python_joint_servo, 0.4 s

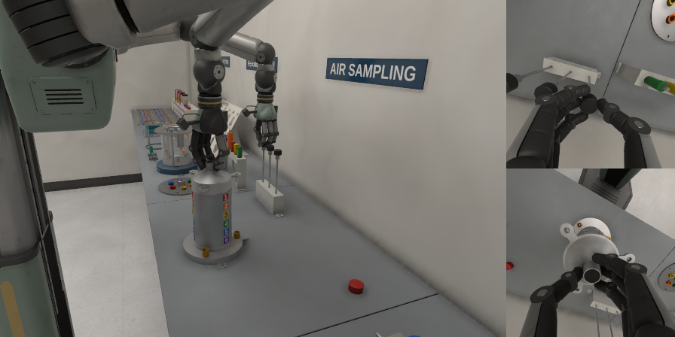R joints 109 11 -108 127 -66 6 85, 347 -6 261, 0 3 -100, -50 87 2, 23, tips 0 -19 146, 23 11 145, 0 22 148, -23 11 145. L joints 104 33 -121 78 -69 16 55, 617 282 229, -1 0 -100, -20 98 1, 21, tips 0 18 145, 23 -10 144, 0 -21 147, -23 -10 144. Torso joints 855. Base. Camera 152 -817 527, 34 88 -32, 93 -36 2
right.servo_j([1.905, 0.193, -1.880, 2.219, -1.161, 0.104, 1.476])
right.gripper.move(0.023)
right.move_thumb(0.000, -0.019, 0.146)
right.move_index(0.023, 0.011, 0.145)
right.move_middle(0.000, 0.022, 0.148)
right.move_ring(-0.023, 0.011, 0.145)
left.servo_j([1.812, 0.583, -2.120, 1.355, -1.212, 0.281, 0.967])
left.gripper.move(0.021)
left.move_thumb(0.000, 0.018, 0.145)
left.move_index(0.023, -0.010, 0.144)
left.move_middle(0.000, -0.021, 0.147)
left.move_ring(-0.023, -0.010, 0.144)
torso.move(0.855)
base.move(0.000, 0.000, 0.000)

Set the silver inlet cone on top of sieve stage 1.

right.servo_j([1.896, 0.193, -1.878, 2.219, -1.165, 0.089, 1.476])
right.gripper.move(0.027)
right.move_thumb(0.000, -0.021, 0.146)
right.move_index(0.023, 0.013, 0.145)
right.move_middle(0.000, 0.024, 0.148)
right.move_ring(-0.023, 0.013, 0.145)
left.servo_j([1.811, 0.583, -2.120, 1.354, -1.211, 0.281, 0.967])
left.gripper.move(0.007)
left.move_thumb(0.000, 0.009, 0.142)
left.move_middle(0.000, -0.006, 0.142)
left.move_ring(-0.023, -0.009, 0.144)
